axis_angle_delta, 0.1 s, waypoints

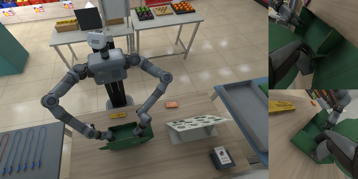R 526 -132 826, 20 5 -98, 5 100 6, 14, tips 16 32 123, 25 63 124, 6 63 124, -14 42 57. L 581 111 828, 42 15 -90, -3 99 15, 0, tips 17 -35 108, 24 -50 108, 6 -45 63, -14 -43 56. Base. Camera 846 36 1975, -54 12 -83, 26 96 -4

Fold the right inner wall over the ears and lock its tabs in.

right position: -0.2 0.4 0.7; rotation: 0.98 -0.04 0.19 5.4; gripper: 0.2; thumb: -0.1 -0.1 0.0; index: 0.0 0.0 -0.1; middle: 0.0 0.0 -0.1
left position: 0.2 0.1 -0.1; rotation: 0.37 -0.93 -0.05 0.7; gripper: 0.1; thumb: 0.5 -2.1 -1.2; index: -0.1 1.7 -1.4; middle: 0.0 0.0 0.0; ring: 0.0 0.0 0.0
base: 0.0 0.0 0.0
